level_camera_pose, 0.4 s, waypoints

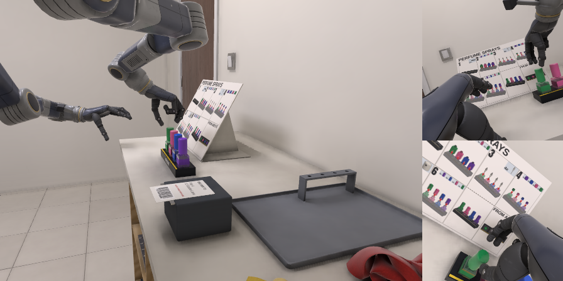R -146 174 1001, 14 98 13, 93 -17 33, 39, tips 15 20 124, 24 74 125, 6 74 125, -10 40 66, -22 40 59. L -364 221 1111, 73 66 -15, -67 66 -33, 96, tips 15 12 123, 21 -106 124, 4 -106 125, -13 -107 122, -28 -104 102. Base. Camera 1149, 0 24 97, 100 -1 0
R464543500514598513593483533039t500500500i500500500m500500500r500500500l500500500 L409555528573566485433566467096t500500500i500500500m500500500r500500500l500500500 B500500500

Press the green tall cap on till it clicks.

R464536500525594523586468540039i500501500l500499501
